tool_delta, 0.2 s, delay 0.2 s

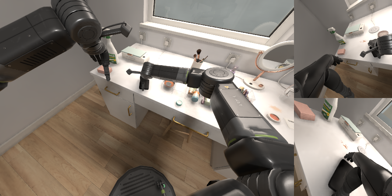R -8 495 558, -4 100 5, -6 -5 100, 96, tips 15 -19 119, 21 113 120, 4 114 121, -12 114 118, -28 110 98. L -159 257 369, 0 100 0, 29 0 -96, 96, tips 15 12 123, 21 -106 124, 4 -106 125, -13 -107 122, -28 -104 102. Camera 507, 4 76 64, 100 -5 0

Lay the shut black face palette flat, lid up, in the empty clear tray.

R499501501t500500500i499501500m500500500l500501500 L500500500500500500500
